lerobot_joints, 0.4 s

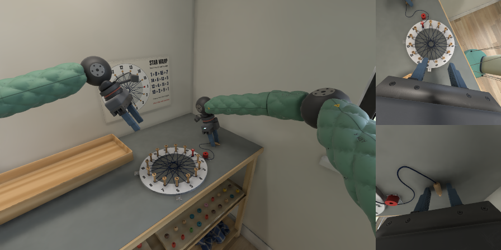R joints 97 25 -114 66 -81 92 -14, 944 -232 16, -21 -28 -94, 80 -61 1, 40. L joints 94 48 -81 108 112 -76 147, 738 114 253, -3 -49 -87, -100 5 0, 51. Torso joints 563. Base. Head -6 28. Camera 156 -8 550, 88 -9 -47, -10 -100 0
{"right_j1.pos": 96.7, "right_j2.pos": 25.0, "right_j3.pos": -114.1, "right_j4.pos": 66.1, "right_j5.pos": -81.1, "right_j6.pos": 92.3, "right_j7.pos": -14.2, "right_grip.pos": 36, "left_j1.pos": 94.1, "left_j2.pos": 48.3, "left_j3.pos": -80.8, "left_j4.pos": 107.9, "left_j5.pos": 111.7, "left_j6.pos": -75.7, "left_j7.pos": 146.9, "left_grip.pos": 46, "t1.pos": 563.0, "forward.pos": 0.0, "left.pos": 0.0, "turn_left.pos": 0.0, "pan.pos": -5.6, "tilt.pos": 27.5}

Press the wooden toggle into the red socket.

{"right_j1.pos": 96.8, "right_j2.pos": 25.0, "right_j3.pos": -114.1, "right_j4.pos": 66.2, "right_j5.pos": -81.2, "right_j6.pos": 92.2, "right_j7.pos": -14.1, "right_grip.pos": 0, "left_j1.pos": 94.0, "left_j2.pos": 48.3, "left_j3.pos": -80.8, "left_j4.pos": 107.9, "left_j5.pos": 111.7, "left_j6.pos": -75.7, "left_j7.pos": 146.9, "left_grip.pos": 46, "t1.pos": 563.0, "forward.pos": 0.0, "left.pos": 0.1, "turn_left.pos": 0.0, "pan.pos": -5.7, "tilt.pos": 27.5}
